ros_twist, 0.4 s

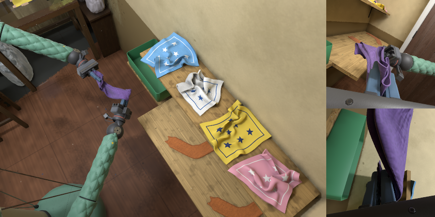R 784 213 964, 73 68 8, -39 31 87, 4. L 708 347 1020, 26 -96 -9, -94 -27 21, 4. Base. Camera 624 -423 2079, 23 37 -90, 83 -55 -2

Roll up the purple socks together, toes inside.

right_twist: {linear: {x: 0.000, y: -0.001, z: 0.000}, angular: {x: 1.12, y: 1.02, z: 0.08}}
right_gripper: {position: 0.000}
left_twist: {linear: {x: 0.000, y: 0.000, z: 0.000}, angular: {x: 0.00, y: 0.00, z: 0.00}}
left_gripper: {position: 0.004}
cmd_vel: {linear: {x: 0.000, y: 0.000}, angular: {z: 0.000}}
